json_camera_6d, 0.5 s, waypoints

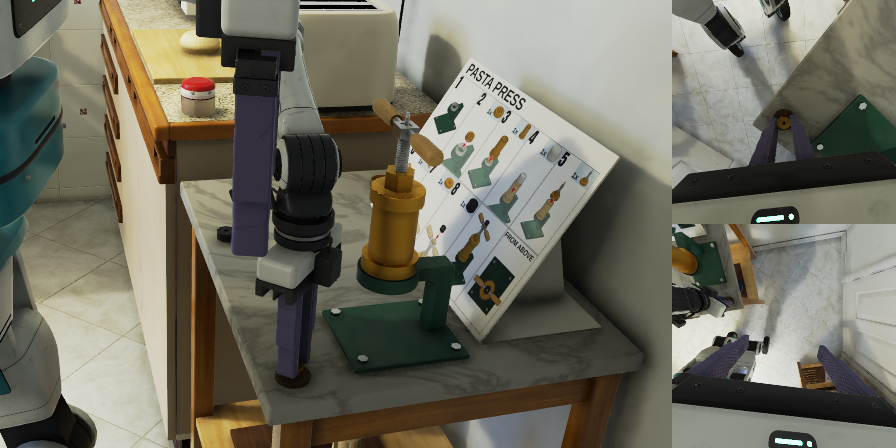R -61 -22 661, -8 89 46, 3 46 -89, 128. L -51 164 1057, -8 89 46, 41 -39 83, 23. Base. Camera 658, 8 -89 -45
{"right": {"position": [-0.061, -0.022, 0.661], "rotation": [0.996, 0.061, 0.060, 0.025, 0.458, -0.888], "gripper": 0.128}, "left": {"position": [-0.051, 0.164, 1.057], "rotation": [-0.909, -0.249, 0.333, 0.409, -0.389, 0.826], "gripper": 0.023}, "base": [0.000, 0.000, 0.000]}

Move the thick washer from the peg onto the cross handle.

{"right": {"position": [-0.061, -0.022, 0.660], "rotation": [0.996, 0.061, 0.060, 0.025, 0.458, -0.888], "gripper": 0.128}, "left": {"position": [-0.035, 0.089, 1.041], "rotation": [-0.904, -0.256, 0.343, 0.422, -0.389, 0.819], "gripper": 0.015}, "base": [0.000, 0.000, 0.000]}
